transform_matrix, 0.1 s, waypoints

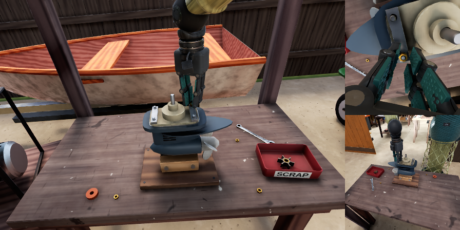R 741 -269 263, 0 0 -100, 31 95 0, 19. Base. Camera 236 -330 553, 80 20 -56, 20 -98 -7
matrix: -0.950 0.312 0.003 0.741 0.312 0.950 -0.002 -0.269 -0.003 -0.001 -1.000 0.263; gripper: 0.019
base: 0.000 0.000 0.000

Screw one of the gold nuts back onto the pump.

matrix: -0.955 0.298 0.003 0.742 0.298 0.955 -0.001 -0.269 -0.003 0.000 -1.000 0.255
base: 0.000 0.000 0.001
